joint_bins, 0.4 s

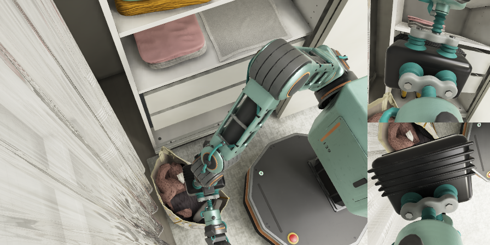R joints 141 -9 17 112 7 -29 -64, 484 -114 741, -1 -5 -100, -98 18 0, 0. L joints 49 23 112 86 29 -36 44, 485 -90 709, -19 -98 6, -98 19 -1, 40. Torso joints 450. Camera 598 89 1765, -11 -38 -92, -93 36 -3

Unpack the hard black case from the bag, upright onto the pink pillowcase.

130 122 133 125 130 122 133 0 125 136 132 132 127 121 128 255 128
